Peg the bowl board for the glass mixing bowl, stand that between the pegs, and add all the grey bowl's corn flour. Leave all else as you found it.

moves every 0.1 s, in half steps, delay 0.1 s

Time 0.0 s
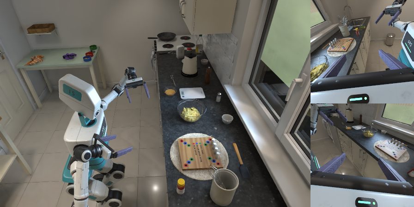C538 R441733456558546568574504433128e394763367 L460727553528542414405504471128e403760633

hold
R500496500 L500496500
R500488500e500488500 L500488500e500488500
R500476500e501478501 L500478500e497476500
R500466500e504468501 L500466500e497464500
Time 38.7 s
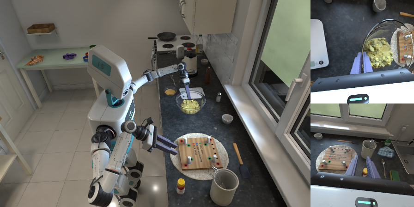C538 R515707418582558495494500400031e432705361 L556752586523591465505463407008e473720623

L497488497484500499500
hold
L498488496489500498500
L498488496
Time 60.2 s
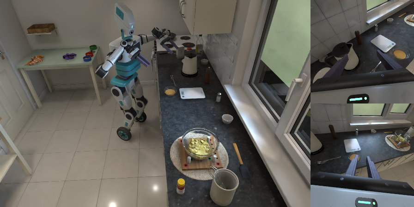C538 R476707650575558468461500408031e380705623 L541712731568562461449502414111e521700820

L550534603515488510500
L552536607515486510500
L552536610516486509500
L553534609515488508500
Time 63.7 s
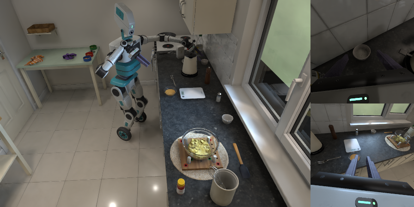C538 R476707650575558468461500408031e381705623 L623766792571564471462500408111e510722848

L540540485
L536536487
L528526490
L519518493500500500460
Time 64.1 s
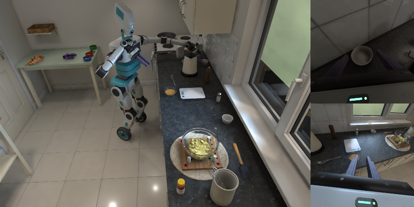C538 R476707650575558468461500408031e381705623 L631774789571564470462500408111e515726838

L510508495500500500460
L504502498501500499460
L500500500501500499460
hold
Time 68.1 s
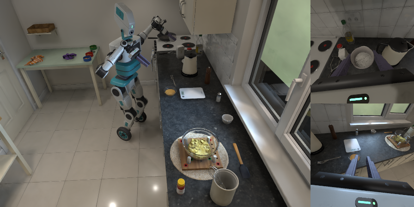C538 R475707650575558468461500408031e381705623 L541701785575564514518500402080e497670849

L522502421499550501500
L527510428499552499500
L531518432499550499500
L533522436499548499500
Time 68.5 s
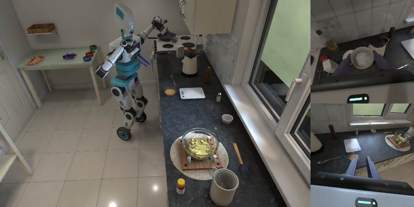C538 R476707650575558468461500408031e380705623 L545702768575565486481500402081e499676851

L533522441499546499500
L530522452499542499500
L523516465499532499500
L514510478499520499500
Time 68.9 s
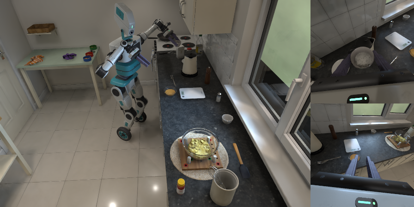C538 R476707650575558468461500408031e380705623 L551707756567565463451500413080e501684854

L508504491
L503500497500502500500
L500500500
hold
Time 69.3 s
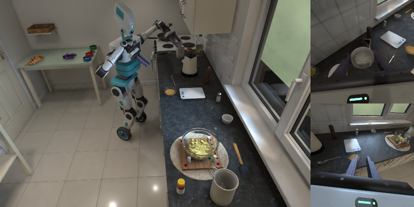C538 R476707650575558468461500408031e380705623 L553708754564564459446500416080e501684854

hold
hold
hold
L500500503
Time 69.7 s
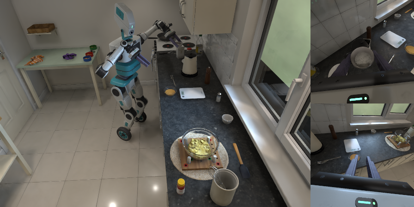C538 R476707650575558468461500408031e380705623 L553708754564564459446500416081e501685854

hold
hold
hold
B500500499
B500500494
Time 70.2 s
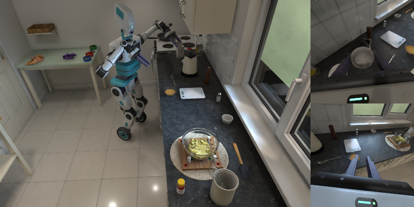C538 R476707650575558468461500408031e380705623 L553708755564564459446500416081e501685854

B500500485
B500500475
R499500499 L500500497 B500500466
B500500458
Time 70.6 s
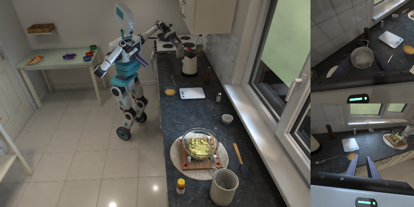C538 R469707646573558464456500410031e371705625 L553708747562564455441500419081e508685847

R499500499 B500500450
L499498499 B500500443
B500500436
R497500500 L499498499 B500500431
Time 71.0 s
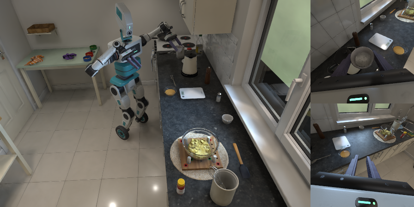C538 R450707637567558453442500419031e348705633 L549708723554565446429500429081e521685829

B500500427
L499500499 B500500424
L499500499499502499500 B500500421
B500500420
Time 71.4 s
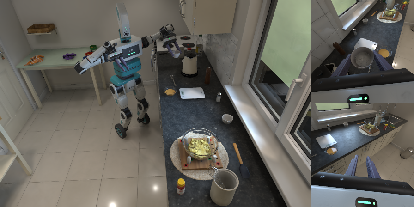C538 R421707631554558439425500434031e320705650 L537708691540565435415500447081e534685800

B500500420
L500498500500500500500 B500500421
B500500423
B500500427
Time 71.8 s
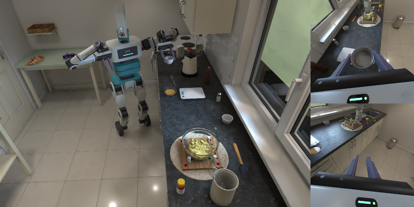C538 R390707631538558427411500454031e297705674 L516708662523564427405500470081e541685768

R500500500 B500500431
B500500437
L500500503 B500500443
B500500450
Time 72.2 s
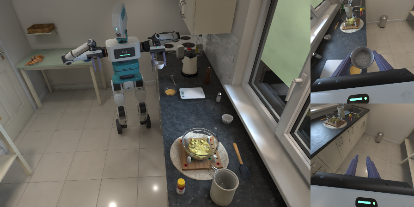C538 R364707637522558421404500473031e282705697 L494708641508564424400500490081e540685742

L501498501 B500500458
R501500499 L501498501 B500500467
B500500476
R503500500 L501500501 B500500485
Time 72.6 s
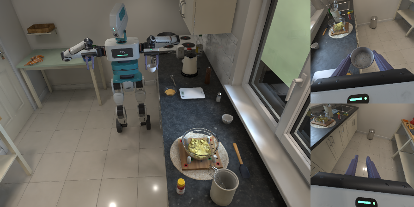C538 R350707643513558419401500485031e276705711 L480708632498564423400500502081e537685728

R503500500 L504500501 B500500494
hold
hold
hold
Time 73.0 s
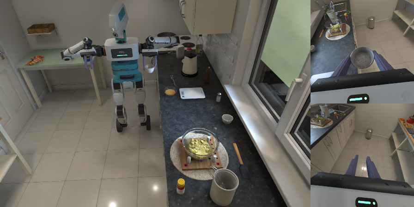C538 R348707644511558419401500486031e276705711 L478708631497564423400500504081e537685727

hold
B502500500
B506500500
B513500499
B521500498
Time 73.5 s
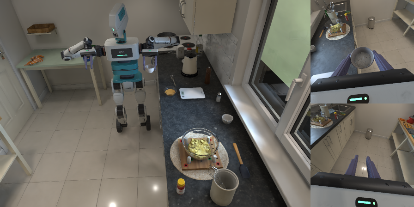C538 R348707642511557419401500486031e276705709 L478708629497564423400500504081e537685724

B529500498
B535500498
B541500497
B547500497
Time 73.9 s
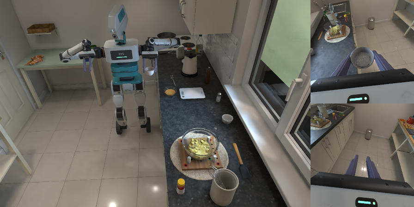C538 R348707629511558419401500487031e277705695 L478708615496564423400500505081e538685708

B552500497
B556500497
B560500496
B564499495
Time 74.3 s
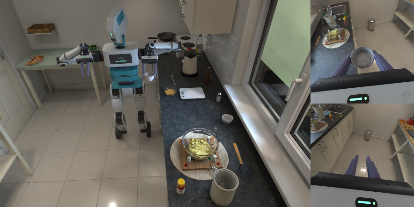C538 R348707606510558419401500488031e277705672 L478708591496564423400500506081e539685682

B567499495
B569500496
B570500496
B571500495
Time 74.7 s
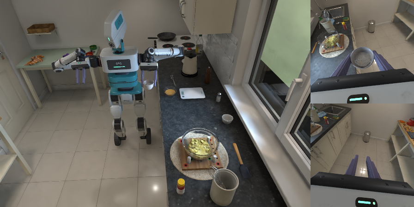C538 R347707577509558419401500489031e277705643 L477708560495564424400500507081e539685650

B571500495
B570500496
B569499496
B566499496
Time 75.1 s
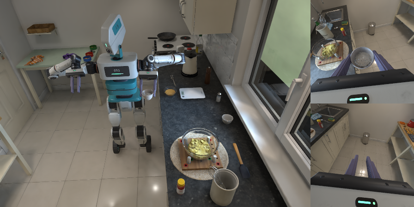C538 R346707547508558419400500491031e277705614 L475708528493564424400500508081e539685617

B563500496
B560500496
B556500496
B550500497
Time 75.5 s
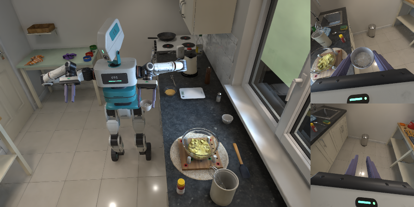C538 R345707520506558419400500492031e277705589 L474708500492564424400500510081e538685589

B544500497
B539500497
B533500498
B526500498
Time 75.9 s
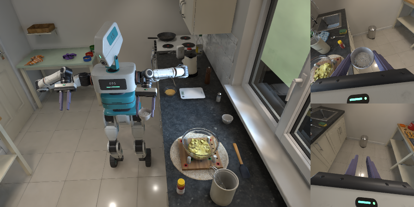C538 R344707501506558419400500493031e276705573 L472708480492564424401500511081e538685570

B519500499
B512500499
B506500500
hold
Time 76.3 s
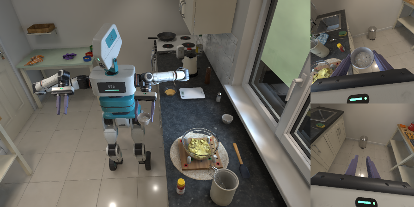C538 R343707494505558419400500493031e276705567 L472708472492564424401500511081e538685564

hold
hold
hold
hold
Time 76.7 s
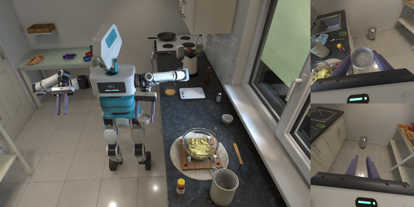C538 R343707494506558418400500493031e276705567 L472708473492564424401500511081e538685564

L514504499500496500500
L531510498500490500500
L555520495500484500500
L576526493500478500500
